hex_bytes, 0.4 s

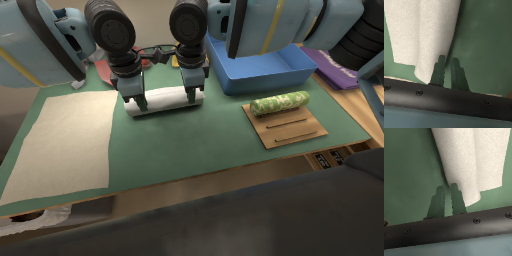R -4 329 319, 0 100 0, -19 0 98, 13. L -146 329 288, 0 100 0, 20 0 -98, 12. Base. Head -12 58. Camera 388, 0 85 53, 100 0 0

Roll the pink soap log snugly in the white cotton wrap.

80690E80B800800800E177FB6FB81C800800800E2E800800800800800
